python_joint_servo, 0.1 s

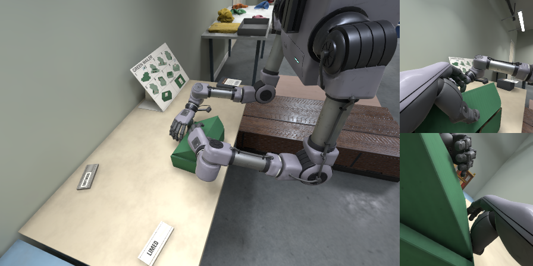R joints 6 -10 94 49 -71 -72, 494 -25 48, 24 41 -88, 37 80 47, 63, tips 15 7 125, 24 85 126, 5 85 125, -14 85 122, -36 86 109. L joints -5 7 113 84 -80 -29, 372 56 146, -25 -77 -59, -65 58 -49, 65, tips 17 -6 124, 24 -86 126, 5 -86 125, -14 -87 122, -36 -87 109. Torso joints 494. Base. Camera 335 651 714, 8 -72 -68, -100 -4 -7
right.servo_j([0.103, -0.171, 1.638, 0.860, -1.242, -1.251])
right.gripper.move(0.063)
right.move_thumb(0.015, 0.007, 0.125)
right.move_index(0.024, 0.085, 0.126)
right.move_middle(0.005, 0.085, 0.125)
right.move_ring(-0.014, 0.085, 0.122)
right.move_little(-0.036, 0.086, 0.109)
left.servo_j([-0.087, 0.131, 1.966, 1.461, -1.389, -0.509])
left.gripper.move(0.065)
left.move_thumb(0.017, -0.006, 0.124)
left.move_index(0.024, -0.086, 0.126)
left.move_middle(0.005, -0.086, 0.125)
left.move_ring(-0.014, -0.087, 0.122)
left.move_little(-0.036, -0.087, 0.109)
torso.move(0.494)
base.move(0.000, 0.000, 0.000)

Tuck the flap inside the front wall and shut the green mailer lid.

right.servo_j([0.101, -0.173, 1.640, 0.860, -1.238, -1.252])
right.move_thumb(0.015, 0.008, 0.125)
right.move_ring(-0.014, 0.086, 0.122)
left.servo_j([-0.050, 0.098, 1.914, 1.409, -1.421, -0.479])
left.gripper.move(0.064)
left.move_thumb(0.014, -0.008, 0.124)
left.move_middle(0.005, -0.086, 0.126)
left.move_ring(-0.014, -0.086, 0.122)
left.move_little(-0.037, -0.087, 0.109)
